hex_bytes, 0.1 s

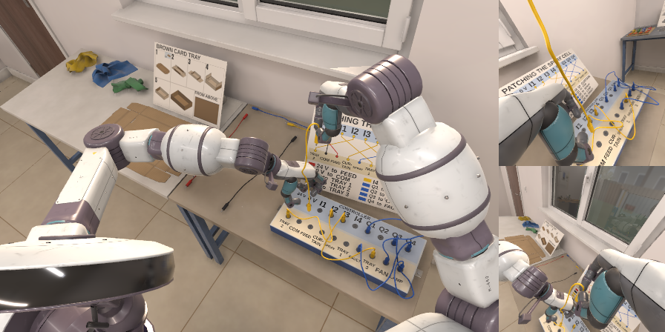R 81 571 532, -28 96 1, 6 1 100, 0, tips 24 44 134, 28 65 136, 9 55 79. L 49 894 557, 12 97 -23, -89 0 -46, 20, tips 24 -30 133, 25 -86 135, 8 -55 93. Base. Camera 1084, -11 78 62, 99 14 0

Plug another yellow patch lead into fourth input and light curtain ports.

800800800800800800FFF8008008008008008008008008008298068187FE7F37FFE578007F380080180C800800800800800800800
